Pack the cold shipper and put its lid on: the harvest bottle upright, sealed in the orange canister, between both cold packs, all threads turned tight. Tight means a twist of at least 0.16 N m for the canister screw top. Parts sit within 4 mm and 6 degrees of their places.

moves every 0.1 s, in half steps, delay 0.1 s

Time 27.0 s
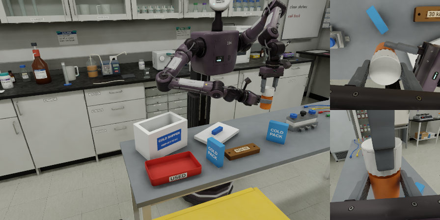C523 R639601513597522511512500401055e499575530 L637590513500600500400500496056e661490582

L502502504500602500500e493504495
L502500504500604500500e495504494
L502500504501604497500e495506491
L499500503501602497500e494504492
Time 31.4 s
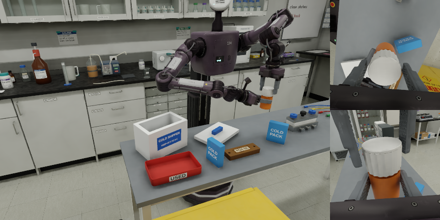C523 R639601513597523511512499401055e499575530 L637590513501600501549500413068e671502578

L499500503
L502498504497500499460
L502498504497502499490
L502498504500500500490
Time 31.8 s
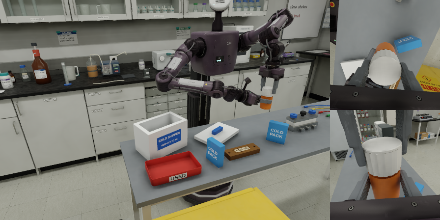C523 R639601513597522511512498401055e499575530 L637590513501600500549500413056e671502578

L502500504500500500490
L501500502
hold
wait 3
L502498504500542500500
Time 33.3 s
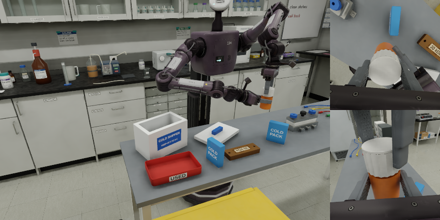C523 R639601513597522511512499401055e499575530 L637590513501600500423501436056e663492581

L499500503501602502500
L502500504501602502500e490498498
L502498504500602500500e498504496
L502500504500602500500e497506495
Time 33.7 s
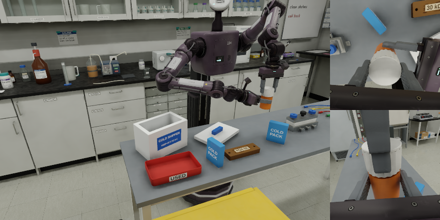C523 R638601513597523511512499401055e499575530 L637590513501600500400501508056e661490582

L502500504502602499500e499506494
L500500504502602499500e498506492
L500500504500602500500e495502494
L502500504502602499500e494502497
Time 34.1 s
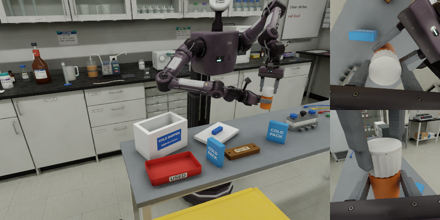C523 R639601513597522511512499401055e499575530 L637591513501600500435501576056e661490582

L502498504502602499500e495506494
L502500504502602499500e496506493
L502500504500602500500
L502500504500602500500
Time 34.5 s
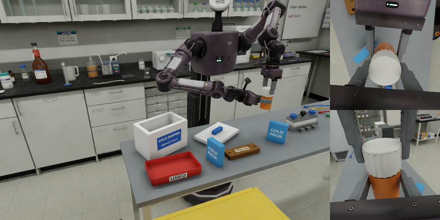C523 R639601513597522511512499401055e499576530 L637591513500600500507500600056e661489583

L500500504502594499512
L500498504501558497500
L501498502499520498500
hold
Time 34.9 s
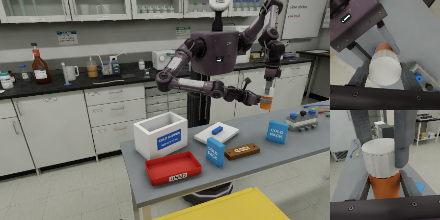C523 R638601513597522511512499401055e499576530 L637591513501600500558500581058e657487584

L502500504500500500500
hold
L500498504500492500500
L500498504500456500500
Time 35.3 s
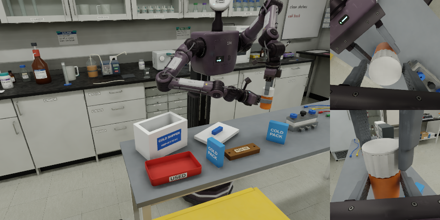C523 R639601513597523511512499401055e499575530 L637591513501600500558500582068e657487584

L502498504500418500500
L501500502499402498500
L501500502497398499500
L502498504498398501500
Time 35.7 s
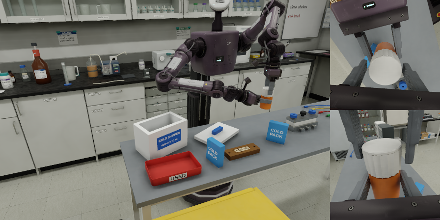C523 R639601513597523511512499401055e499575530 L637591513501600500501500600068e662491582

L501498506500400500500
L500498504500398500500
L499498503497398499500
L502500504499398498500
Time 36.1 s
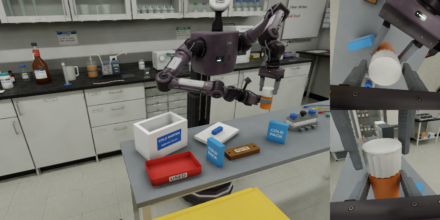C523 R639601513597523511512499401055e499575530 L637591513501600500430500572068e667496580

L502500504500400500500
L500500504498400501500
L500498504498398501500
L502498504500398500500e501512493
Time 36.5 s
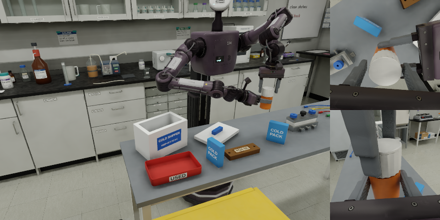C523 R639601513597523511512499401055e499575530 L637591513501600500400501502068e672502578

L501498502499398498500e493502495
L499498503499398498500e494500497
L498498505498398501500e496500497
L500500504498398501500e498502496
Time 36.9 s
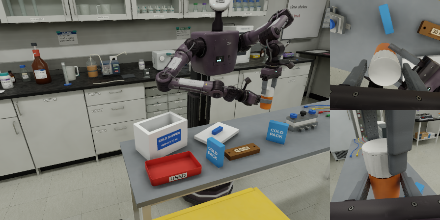C523 R639601513597522511512499401055e499575530 L637591513501600500427501431068e671502578

L502498504500400500500e494500497
L502498504500400500500
L501498502499398498500e495504496
L502500504499398498500e495500498
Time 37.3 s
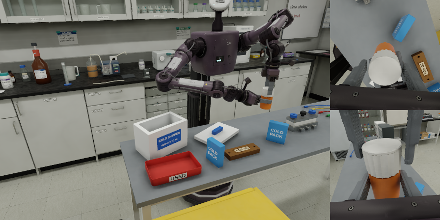C523 R639601513597523511512499401055e499575530 L637591513501600500496500400068e671503577

L500500504498406501500e495498498
L500498504498440501500
hold
hold
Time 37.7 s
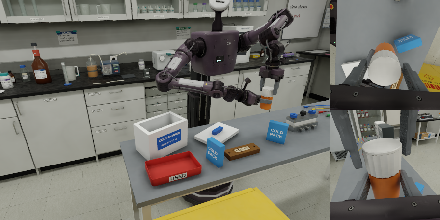C523 R639601513597522511512499401055e499575530 L637591513501600500549499413068e671502578

L502500504500500500460
L500500504500500500460
L500498504500500500460
hold
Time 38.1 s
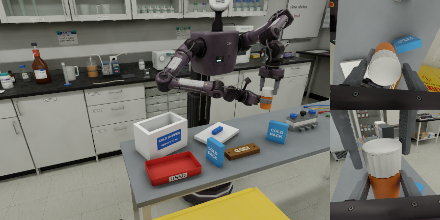C523 R639601513597522511512499401055e499575530 L637591513501600500550500413061e671502578

L502498504500500500460
L502500504500500500490
L502500504500500500490
L502498504500500500490
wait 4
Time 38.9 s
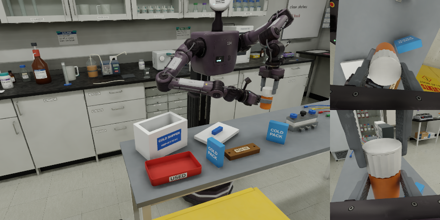C523 R639601513597523511512499401055e499576530 L637591513501600500549500413056e671502578

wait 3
L502498504
hold
hold
L502498504500546500500
L502498504500592500500
L502498504500606500500e478474505
L500498504500606500500
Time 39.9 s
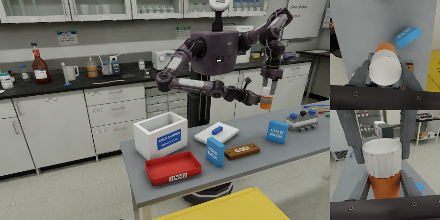C523 R639601513597523511512499401055e500576530 L637591513501600500507500400056e670500578

L500498504500606500500
L502500504500608500500
L502498504502608499500e470476507
L502498504502606499500
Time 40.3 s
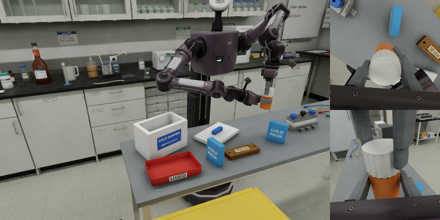C523 R639601513597522511512499401055e500575530 L637591513501600500425501434056e665493581

L502498504500606500500
L502498504500608500500e483490502
L503498505502608499500e492500497
L502500504502606499500e499506494
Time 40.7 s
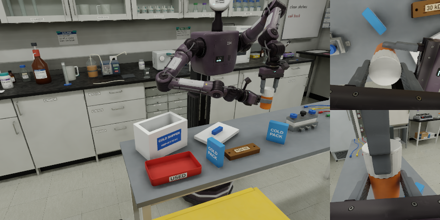C523 R639601513597522511512499401055e500576530 L637591513501600500400501509056e661490582

L502500504500606500500e499506494
L502498504500608500500e495502496
L502498504502608499500e493502495
L502498504502606499500e493502495
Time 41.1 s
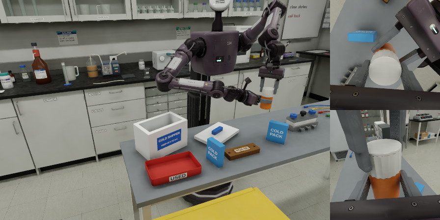C523 R639601513597522511512499401055e499576530 L637591513500600500431500572056e662490582

L502500504500606500500e495502496
L502498504500602500500e494500497
L502498504499580498500e497504495
L502498504499554498500
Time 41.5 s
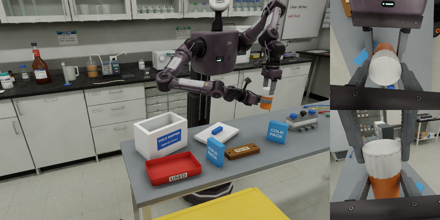C523 R639601513597522511512499401055e499575530 L637591513500600500506500600056e661490582

L502498504500542500500
L502498504500540500500
L502498504499540498500
L502498504499540498500
